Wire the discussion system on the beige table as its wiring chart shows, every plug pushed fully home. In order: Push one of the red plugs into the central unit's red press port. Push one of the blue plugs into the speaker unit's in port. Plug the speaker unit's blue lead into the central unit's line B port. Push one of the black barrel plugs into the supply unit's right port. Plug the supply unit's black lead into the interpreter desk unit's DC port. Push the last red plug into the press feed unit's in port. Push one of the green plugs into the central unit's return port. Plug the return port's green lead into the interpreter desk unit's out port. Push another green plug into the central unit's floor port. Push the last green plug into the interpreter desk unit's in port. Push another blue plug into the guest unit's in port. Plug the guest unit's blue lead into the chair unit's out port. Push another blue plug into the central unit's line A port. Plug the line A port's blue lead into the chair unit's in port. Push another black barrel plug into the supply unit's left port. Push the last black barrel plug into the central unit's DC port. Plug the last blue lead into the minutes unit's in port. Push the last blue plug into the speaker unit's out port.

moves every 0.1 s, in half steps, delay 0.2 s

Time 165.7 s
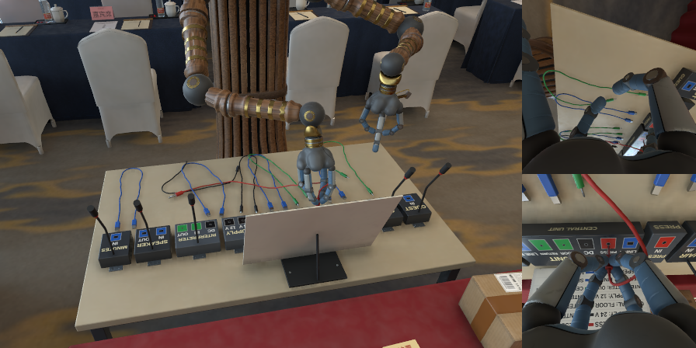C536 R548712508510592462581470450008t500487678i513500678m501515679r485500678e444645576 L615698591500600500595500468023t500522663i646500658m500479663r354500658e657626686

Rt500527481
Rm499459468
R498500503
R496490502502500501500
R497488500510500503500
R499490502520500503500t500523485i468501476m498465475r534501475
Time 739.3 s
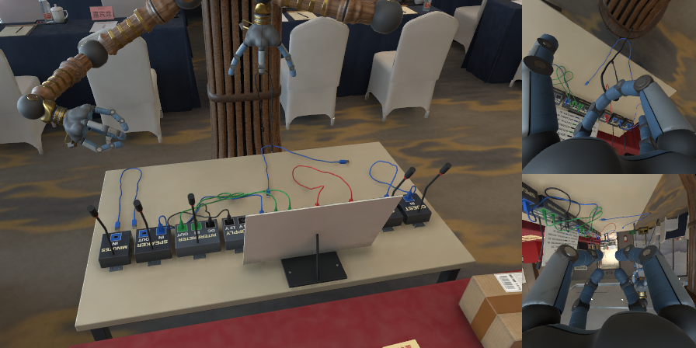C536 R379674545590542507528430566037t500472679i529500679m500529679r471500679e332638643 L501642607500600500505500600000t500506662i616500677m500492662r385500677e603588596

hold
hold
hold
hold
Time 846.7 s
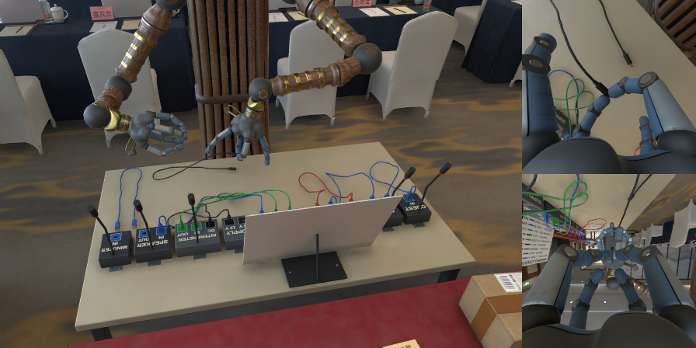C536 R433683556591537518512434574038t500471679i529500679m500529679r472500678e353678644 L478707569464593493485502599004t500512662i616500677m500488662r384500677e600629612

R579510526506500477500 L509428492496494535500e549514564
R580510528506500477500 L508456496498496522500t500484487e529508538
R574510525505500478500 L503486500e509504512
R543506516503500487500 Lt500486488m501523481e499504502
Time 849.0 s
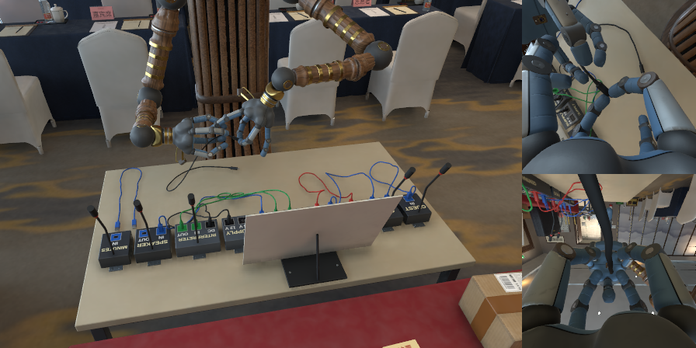C536 R467686565597512521493432573047t500467679i534500679m500534679r467500679e379691652 L479693567444582489481500598005t500513662i614500677m500488662r386500677e610632625

R513508506t500511495i485500493m500485493r516500493
R509508505t500502500i497500500m500497500r502500500
R509506505t500505498i493500497m500493497r507500497
R509506505t500497502i505500503m500505503r494500503
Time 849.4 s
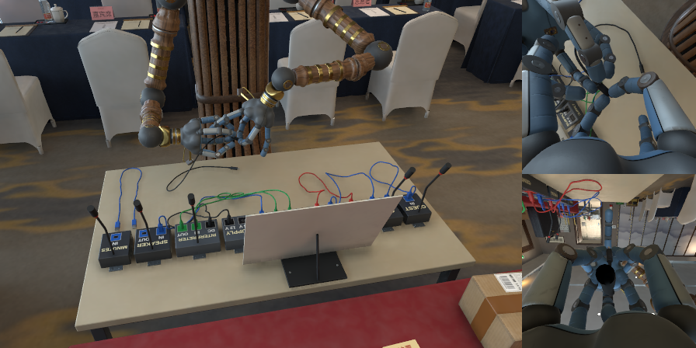C536 R472688566597512521493432573031t500474676i525500675m500525675r477500676e381691652 L479693567444582489481500598005t500513662i614500677m500488662r386500677e610632625

R509506505
hold
hold
Rt500502501i499500501m500499501r502500501
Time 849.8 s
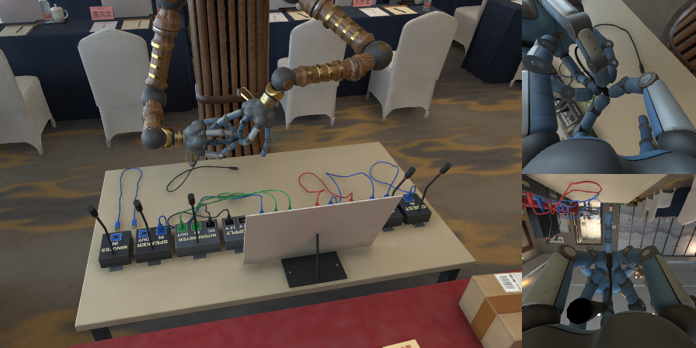C536 R474689566597512521493432573035t500473678i527500678m500527677r473500678e381692653 L479693567444582489481500598005t500513662i614500677m500488662r386500677e610632625

Rt500507501i493500501m500493501r508500501
Rt500512500i489500500m500489500r512500500
Rt500513500i487500500m500487500r514500500
Rt500506499i494500499m500492499r507500499
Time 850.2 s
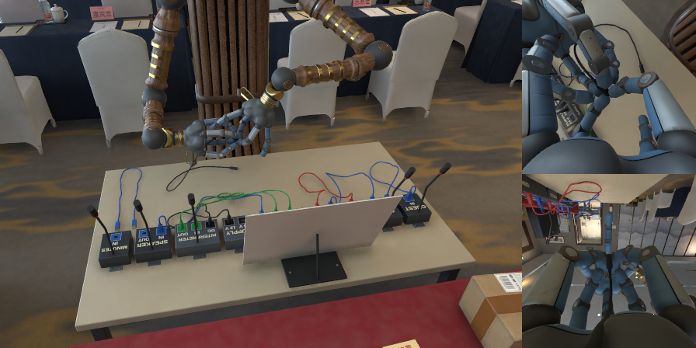C536 R474689566597512521493432573029t500477679i525500680m500525679r476500680e382692653 L479693567444582489481500598005t500513662i614500677m500488662r386500677e610632625

Rt500504500i494500500m500494500r506500499
Rt500504498i495500497m500496497r505500497
Rt500509495i488500493m500489493r512500493 Lt500492494i501500500m500511492r499500500
Rt500514491i481500488m500482488r519500488
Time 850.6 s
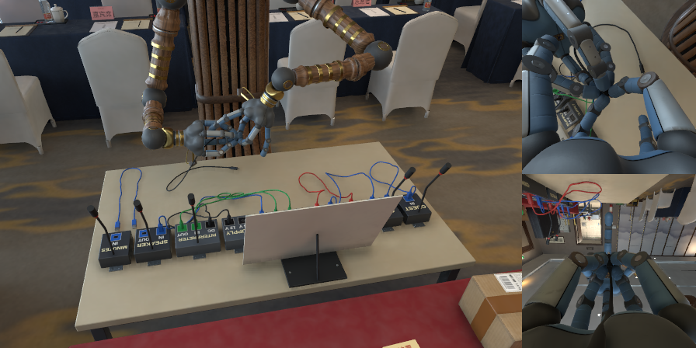C536 R474689566597512521493432573012t500485679i517500679m500516680r485500679e381692653 L479693567444582489481500598005t500513662i614500677m500488662r386500677e610632625

Rt500513492i483500489r517500489
Rt500514492i480499488m500481489r519500488 Lt500490492m500514489
Rt500515491i478499486m500479487r521500487 Lt500489491m500516487
Rt500516490r522500486 Lt500487489m500519485
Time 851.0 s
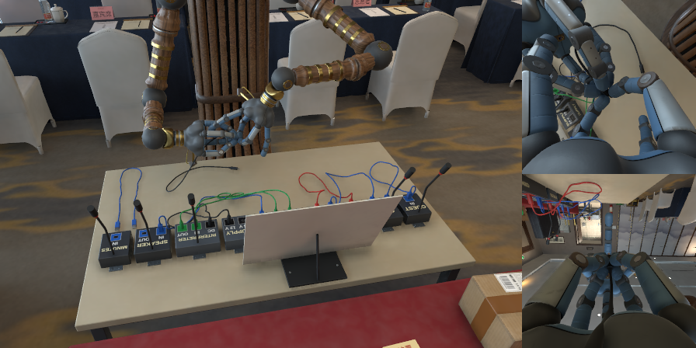C536 R474689566597513521493432573008t500487678i515500678m500515678r488500678e382692653 L479693567444582489481500598005t500513663i615500677m500488662r385500677e610632625

Rr521500486 Lt500484486m500523480
R499500504 Lt500482484m500525477
R498500506
hold
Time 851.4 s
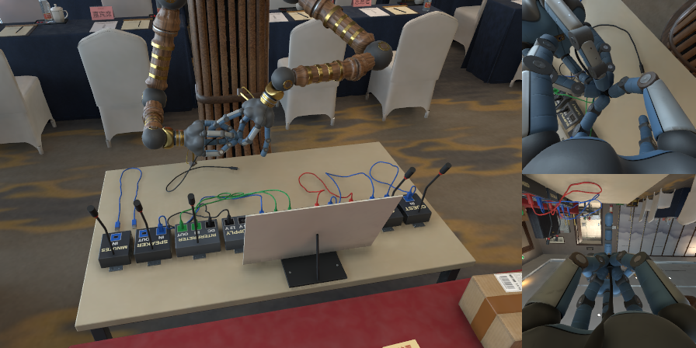C536 R474689566597513521493432573007t500487678i515500678m500514678r488500678e382692653 L479693567444582489481500598004t500513662i615500677m500489662r385500677e610632624

Lt500486488m500520483
Lt500495496m500507495
Lt500501500m500499500
Lt500501500
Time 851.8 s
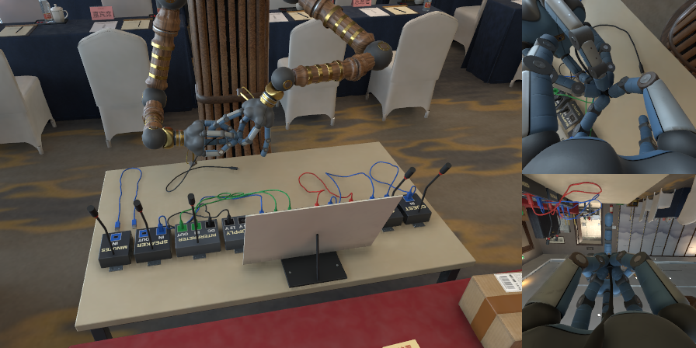C536 R474689567597513521493432573007t500487678i515500678m500514678r488500678e381692653 L479693568444582489481500598005t500513663i615500677m500489662r385500677e610632624

Lt500502500m500498500
Lt500502500m500497500
Lt500504499m500496500
hold
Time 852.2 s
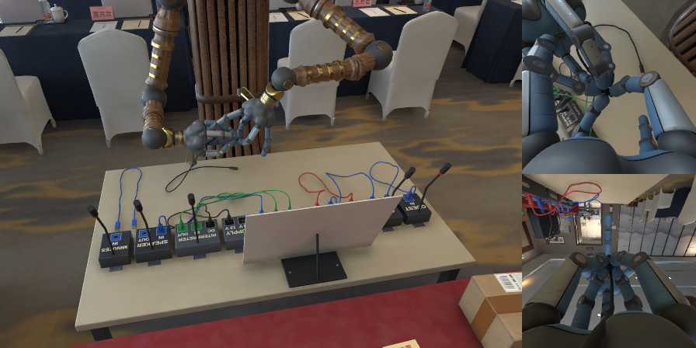C536 R474689567597512521493432573007t500487678i515500678m501514678r488500677e381692653 L479693567444582489481500598009t500516663i615500677m500487662r385500677e610632625

Lt500503500
Ri477499485m499480487r521499487 Lt500500501i507500497m500498500r493500497
L500496503t500502501i517500491m500495501r483500491
L508484509t500502500i517500490m500495501r483500490
